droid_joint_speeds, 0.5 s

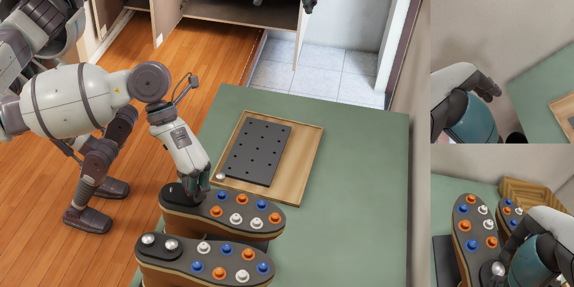R joints 170 85 -120 108 64 -86 64, 673 -616 203, -1 0 -100, 73 -68 0, 14, tips 23 34 153, 23 82 155, 9 55 79. L joints 142 27 -76 100 72 -97 70, 760 -24 346, 0 0 -100, -100 0 0, 119, tips 22 14 152, 30 -130 154, 6 -130 154. Torso joints 270. Base. Camera 922 -1332 1052, -19 70 -69, 97 26 0

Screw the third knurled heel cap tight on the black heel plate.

[-0.06, 0.13, 0.12, -0.22, 0.69, 0.50, -1.57, 0.86, -0.002, -0.003, 0.002, 0.001, 0.002, 0.000, 0.000, 0.000, 0.021, 0.00, 0.00, 0.00, 0.00, 0.00, 0.00, 0.00, 0.00, 0.000, 0.000, 0.000, 0.000, 0.000, 0.000, 0.000, 0.000, 0.000, 0.002, 0.000, 0.000, 0.000]
